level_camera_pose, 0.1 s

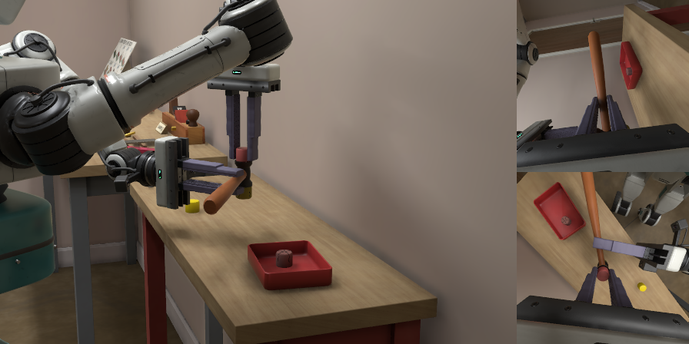R -28 281 1397, 0 100 0, -87 0 49, 27. L -42 319 1329, 85 0 -53, 0 100 0, 21. Base. Camera 442, 0 22 98, 100 0 0
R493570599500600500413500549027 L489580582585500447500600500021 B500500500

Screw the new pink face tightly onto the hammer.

R493570599500600500445500583001 L489580582585500447500600500000
